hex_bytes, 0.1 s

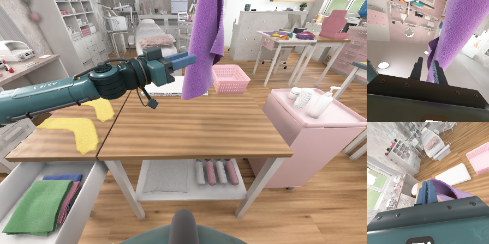R 71 -102 504, -34 34 88, 87 46 15, 3. L 11 121 415, 85 -10 52, -53 2 85, 26. Base. Head 0 40. Camera 1281, 0 64 77, 100 0 0

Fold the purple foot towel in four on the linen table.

800800800800800800FEF800800800800800800C38800800800800800
